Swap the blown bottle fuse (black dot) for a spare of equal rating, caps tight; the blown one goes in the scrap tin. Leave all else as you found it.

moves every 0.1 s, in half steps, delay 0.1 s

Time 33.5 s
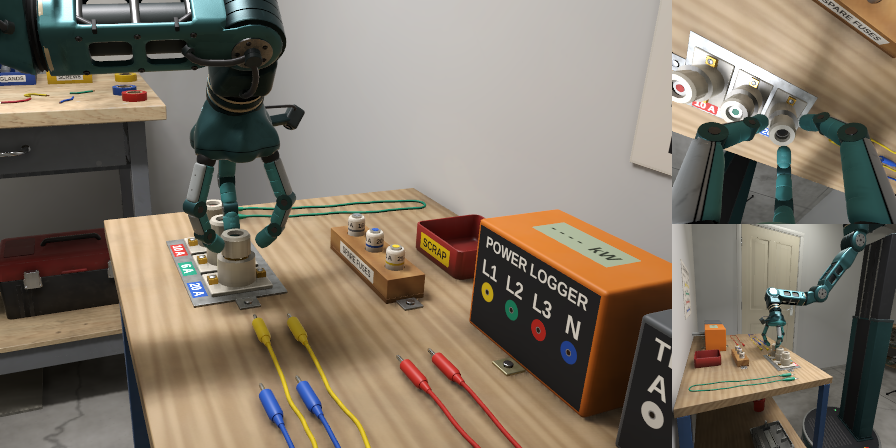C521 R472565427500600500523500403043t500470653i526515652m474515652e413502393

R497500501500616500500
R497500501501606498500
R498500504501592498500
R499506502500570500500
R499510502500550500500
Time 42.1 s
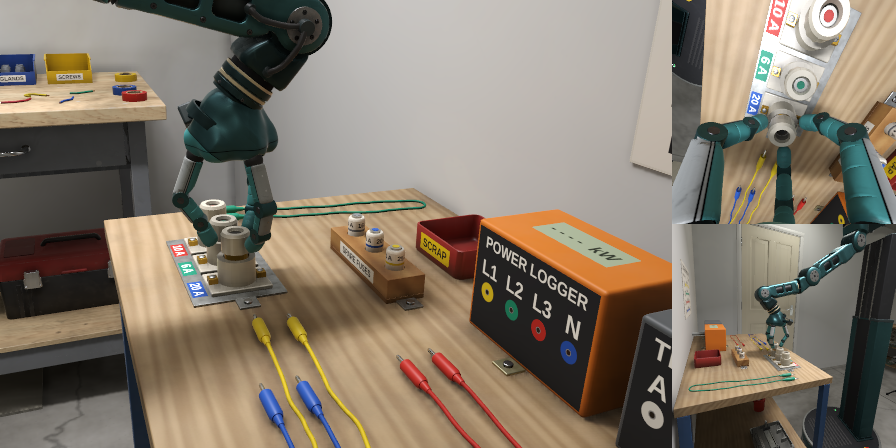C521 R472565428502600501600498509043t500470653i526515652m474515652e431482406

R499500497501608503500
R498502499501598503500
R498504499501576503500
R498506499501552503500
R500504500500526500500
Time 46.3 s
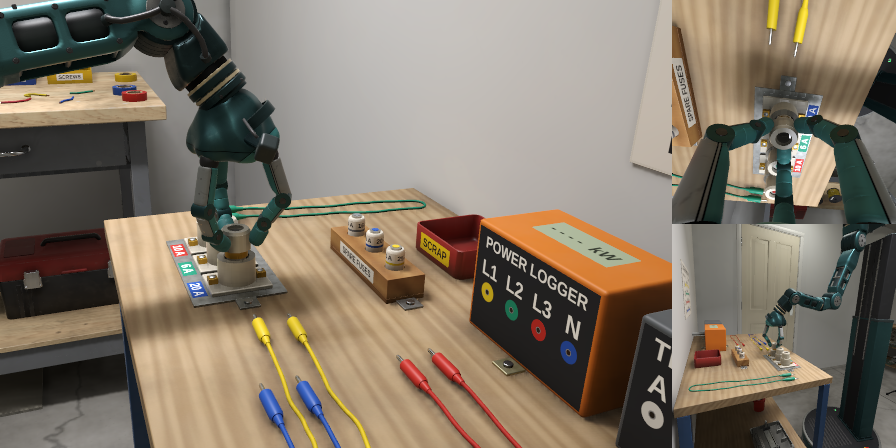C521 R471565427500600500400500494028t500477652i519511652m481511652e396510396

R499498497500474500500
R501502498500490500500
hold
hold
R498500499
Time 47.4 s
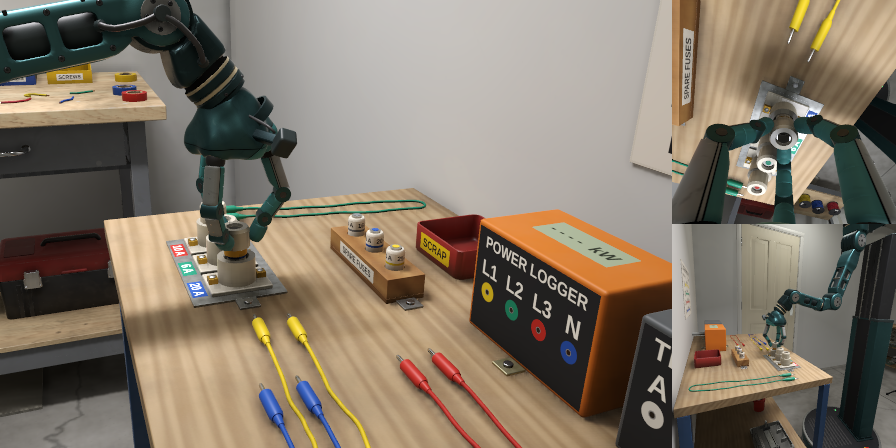C521 R471565427500600500403500477028t500477652i519511652m481511652e395510394

R498480499
R499462497500502500500
R499452482500508500500
R498458462499516502500
R496474436499526502500
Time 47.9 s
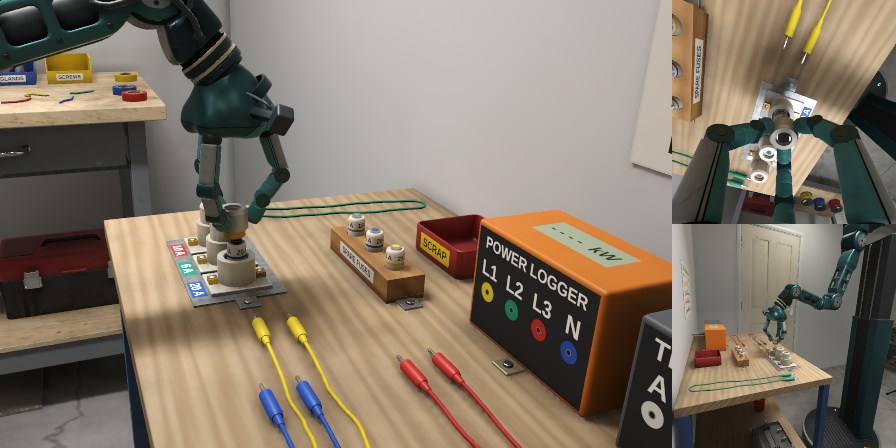C521 R471558425500600500402501481027t500478652i519511652m481511652e394510394

R495492418500534500500
R495506407500538500500
R494520409500538500500
R496550431500528500500
R497578460500518500500
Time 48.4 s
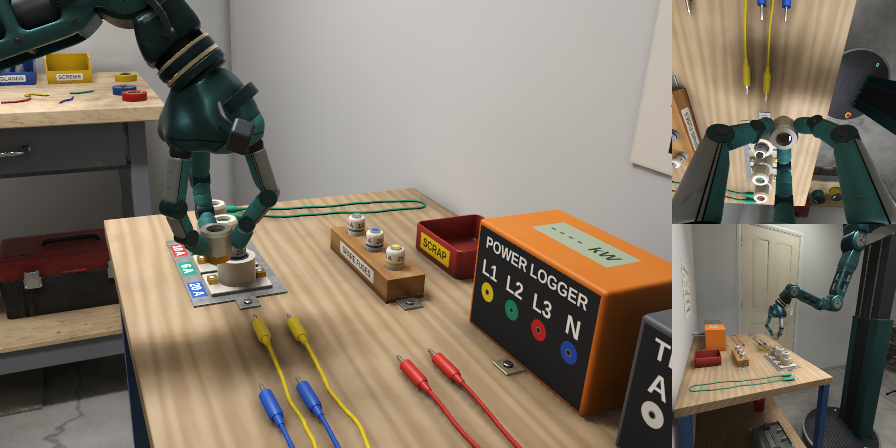C521 R469558404500600501401500511027t500478652i519511652m481511652e390512388

R499580482
R500564496498502499500
R500544500
R499528502t500509496i488492494m512493494
R500512500t500503499i496497498m504497498
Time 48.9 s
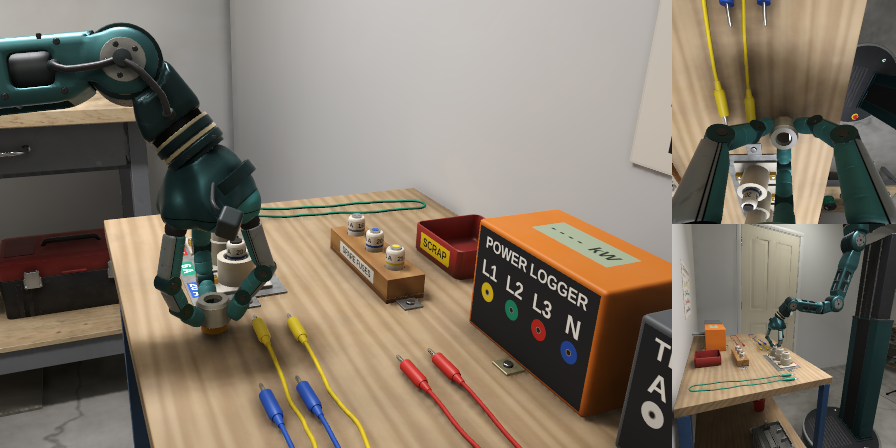C521 R469575400500600500401500515027t500478652i519511652m481511652e388513386

Rt500499500i501500500m499500500
R500502500t500499500i501501500m499501500
Rt500498500i502501500m499501500
Rt500498500i502501500m498501500
Rt500494500i505503500m495503500
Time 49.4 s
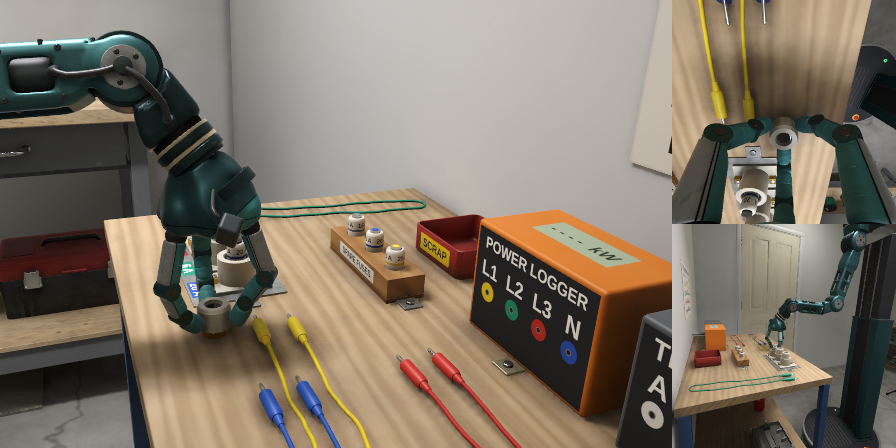C521 R469576400500600500401500515032t500475652i521512652m479512652e388513386

Rt500495500
hold
hold
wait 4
R502500501
hold
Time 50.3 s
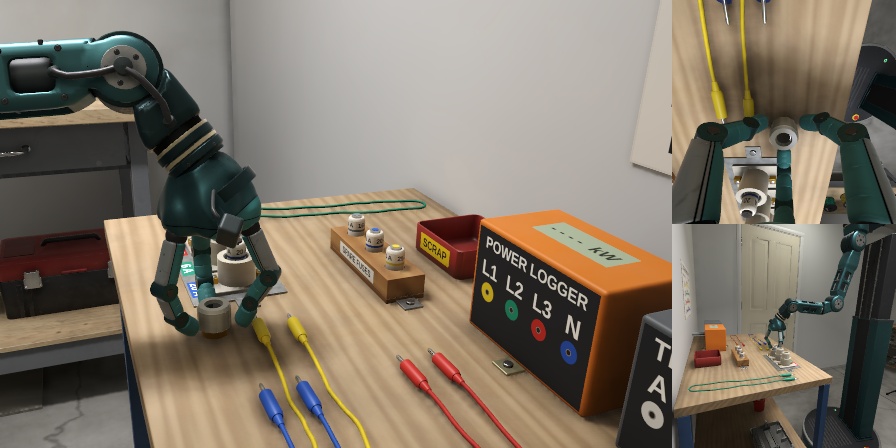C521 R469576400500600500401500515043t500470652i526515652m474515652e388513386

hold
hold
R500478500
R499456502t500503500i498499500m502499500
R501430509500506500500t500502499i497498499m503498499
R501420518499512502500t500506498i492495497m508495497
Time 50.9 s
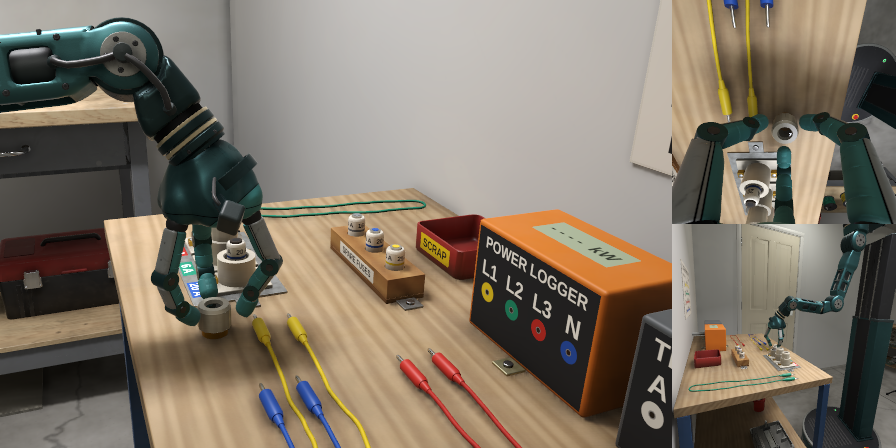C521 R470571401500600500401500515042t500470652i526515652m474515652e388513386

R506436539500524500500t500501500i499500500m501500500
R504468558500534500500t500504499i495497498m505497498
R504490569499540502500t500499502i502501502m498501502
R506500569499540502500t500502500i498499500m502499500
R506504569500540500500t500506498i492495497m508495497
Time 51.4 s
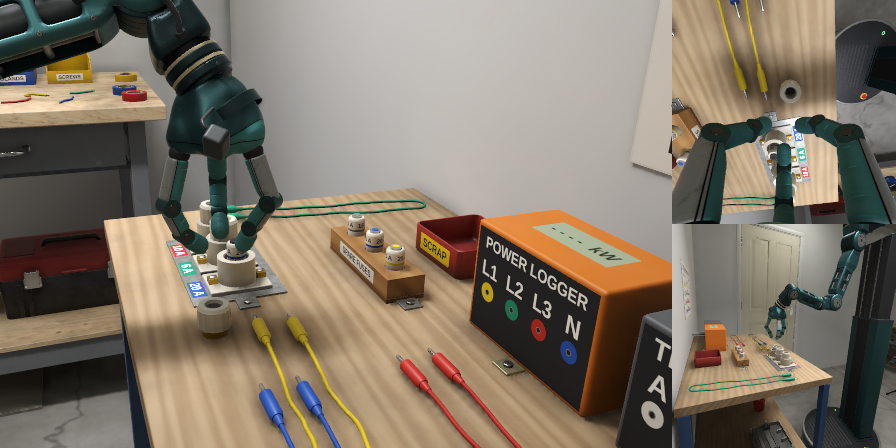C521 R470559411500600500407500537031t500475651i520512651m480512651e394511392

R505506567500540500500t500499500i502501501m498501501
R504504554500534500500
R503502540500524500500
R502502522502512501500
R500502506502504501500
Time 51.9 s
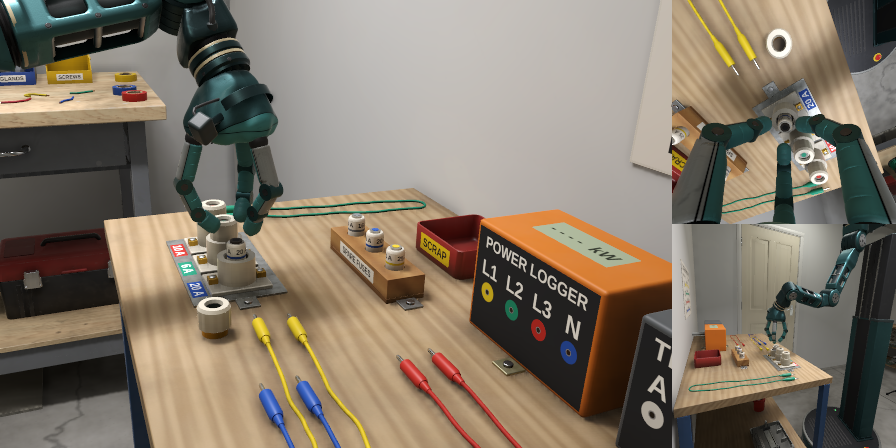C521 R472560426500600500423501564034t500474652i522513652m478513652e402505402

hold
hold
R497516501
R497534501
R497542501
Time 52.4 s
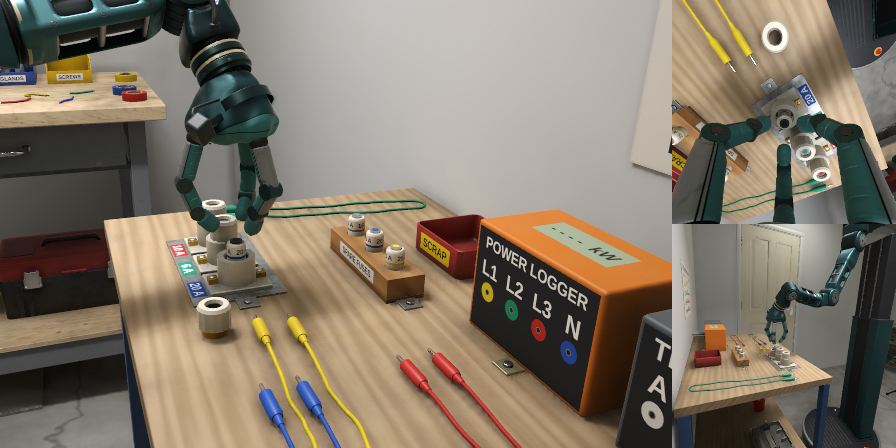C521 R471561427500600500424500565036t500474652i523513653m477513653e403505403

R500536500
R500522500
hold
hold
Rt500502500i497498500m503498500
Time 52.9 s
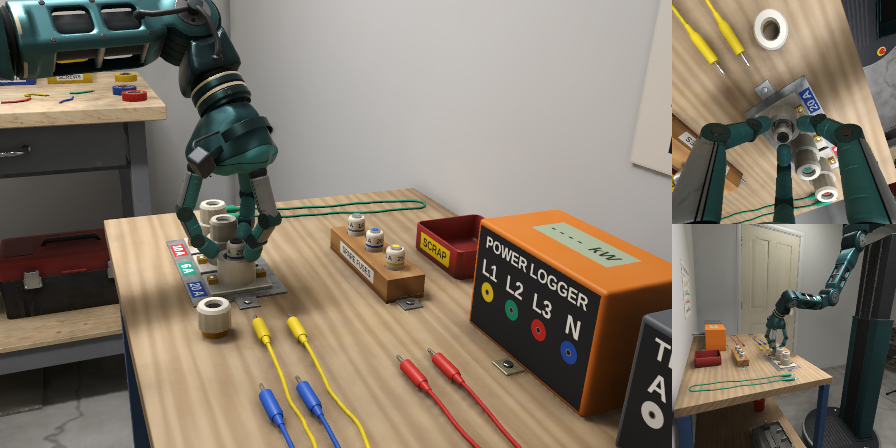C521 R471568427500600500424500565036t500474652i523513653m477513653e403505403

Rt500504500i495497500m505497500
Rt500504500
Rt500504500i495497500m505497500
Rt500504500i495497500m505497500
Rt500504500i495497500m505497500
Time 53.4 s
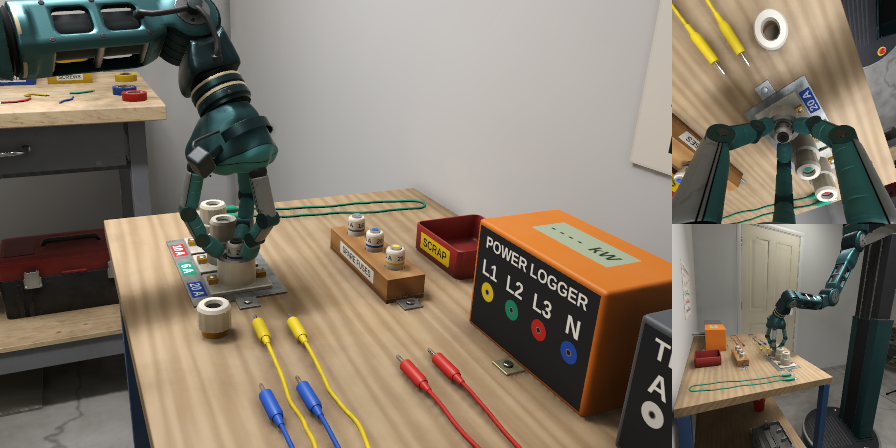C521 R471568427500600500424500565024t500479652i517510653m483510653e402505403

Rt500504501i495497500m505497500
Rt500499500i499499499m501499499
Rt500504498i494497496m506496496
Rt500508495i489494493m511494493
Rt500511495i486492492m514492492
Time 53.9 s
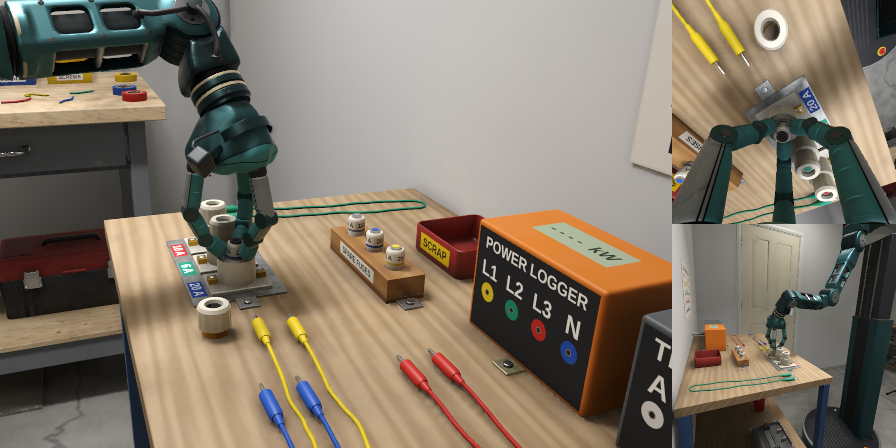C521 R471568427500600500424500565017t500481652i514508652m486508652e402505403

hold
hold
R500480500
R500460500
R500440500
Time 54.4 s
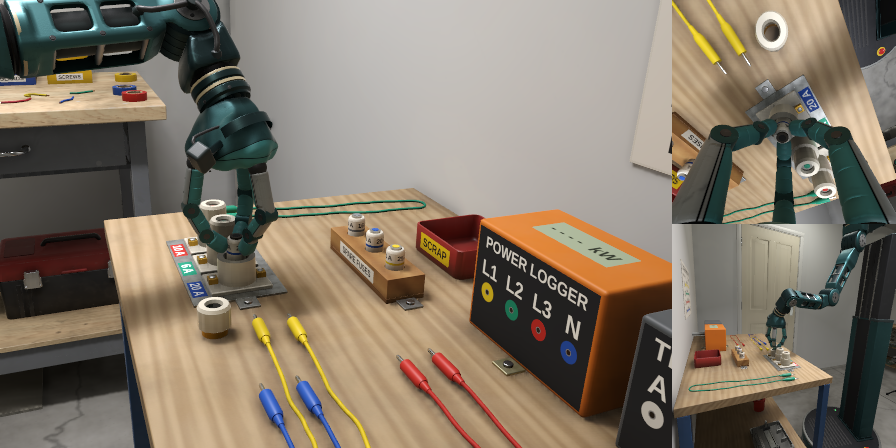C521 R471566427500600500424500565016t500482652i513508652m487508652e402505403

R502430501
R517432507503494493500
R532444511506488485500
R547464517506482479500
R559480520508478475500
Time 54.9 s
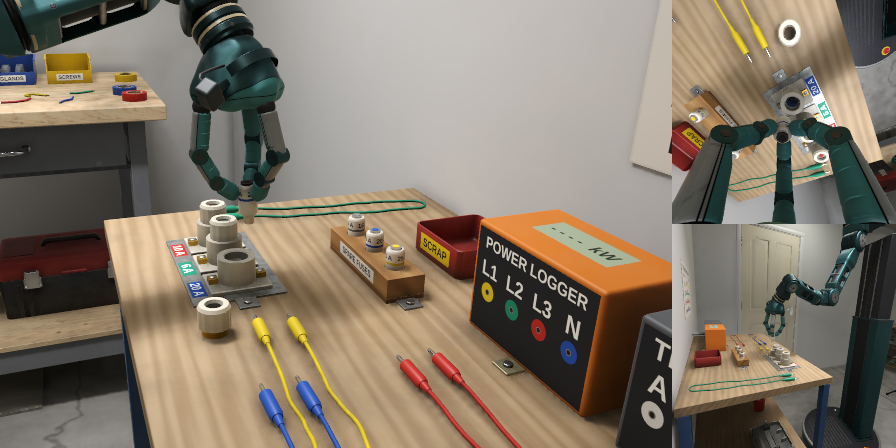C521 R476550429507600503421503561016t500482652i513508652m487508652e403505403

R564492522508474471500
R566496523508474471500
R572498525504472474500
R579498528502472475500
R589502532498470478500
